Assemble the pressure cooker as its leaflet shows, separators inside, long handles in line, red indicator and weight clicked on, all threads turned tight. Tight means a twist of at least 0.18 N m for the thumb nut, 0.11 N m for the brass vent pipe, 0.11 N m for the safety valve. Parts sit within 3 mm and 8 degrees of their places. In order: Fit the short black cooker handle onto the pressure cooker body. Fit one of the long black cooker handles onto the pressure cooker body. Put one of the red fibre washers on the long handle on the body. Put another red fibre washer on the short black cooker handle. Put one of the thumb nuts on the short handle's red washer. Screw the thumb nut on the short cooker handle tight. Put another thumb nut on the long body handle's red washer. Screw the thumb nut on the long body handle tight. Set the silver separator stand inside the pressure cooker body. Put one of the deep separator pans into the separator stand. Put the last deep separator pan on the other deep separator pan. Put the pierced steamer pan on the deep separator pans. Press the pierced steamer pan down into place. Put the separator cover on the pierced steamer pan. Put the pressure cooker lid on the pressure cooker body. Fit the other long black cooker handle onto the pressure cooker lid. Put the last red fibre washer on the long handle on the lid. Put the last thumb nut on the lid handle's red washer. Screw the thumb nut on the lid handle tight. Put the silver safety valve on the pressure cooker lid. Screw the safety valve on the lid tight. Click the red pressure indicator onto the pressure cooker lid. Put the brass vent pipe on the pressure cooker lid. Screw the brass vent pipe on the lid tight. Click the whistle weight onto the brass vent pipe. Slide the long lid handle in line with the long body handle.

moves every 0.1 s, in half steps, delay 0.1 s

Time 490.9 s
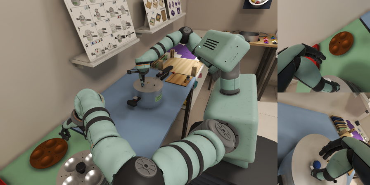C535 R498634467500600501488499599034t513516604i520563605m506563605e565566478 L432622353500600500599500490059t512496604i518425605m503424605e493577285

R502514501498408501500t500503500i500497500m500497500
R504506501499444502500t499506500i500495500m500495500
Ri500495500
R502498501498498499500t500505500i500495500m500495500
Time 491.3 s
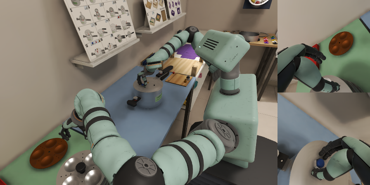C535 R498637467499600501439499579026t513520605i520559605m506559605e573568486 L432621353500600500599500490059t512496604i518425605m503424605e493577285

R502498501t500504500i500495500m500495500
Rt500499500i500495500m500495500
Rt500499500i500495500m500495500
Ri500495500m500495500
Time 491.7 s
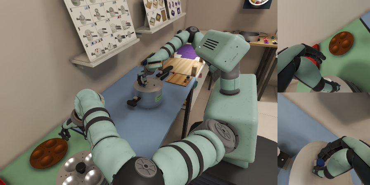C535 R498637467500600500438500579020t512521605i520554605m506554605e573569486 L432622352500600500599500490059t512496604i518425605m503424605e493577285

Ri500495500m499500500
Rt500504499i500499499m500499499
Rt501509498i499498498m500497498
Rt501513497i499496498m500494498
R504498501500508500500t501509498i499496499m500496499
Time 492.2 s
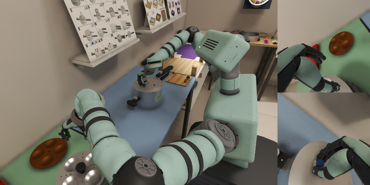C535 R498637467500600500439500579018t513522604i520552605m506553605e573569486 L432622353500600500599500490059t512496604i518425605m503424605e493577285

R502498501500544500500
R502500501500582500500t500508498m499495498
R502500501500598500500t500509498
R502500501500600500500t501510498i499495499
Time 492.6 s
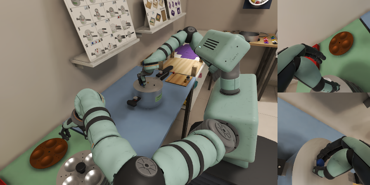C535 R498637468500600499486501599017t512522604i520551605m505552605e563567478 L432622352500600500599500490059t512496604i518425605m503424605e493577285

R504500501502602499500t502512497i499495498m500494498
R504498499502602499500
R502498499500602500500
R502500499500602500500e454540473
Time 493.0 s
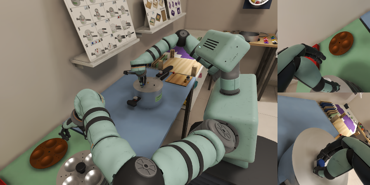C535 R498637468500600500552500586016t512523604i520551605m505553605e552570468 L432622353500600500599500490059t512496604i518425605m503424605e493577285

R504500501500602500500
R504498501500602500500
R502498501500600500500
R502500499500600500500
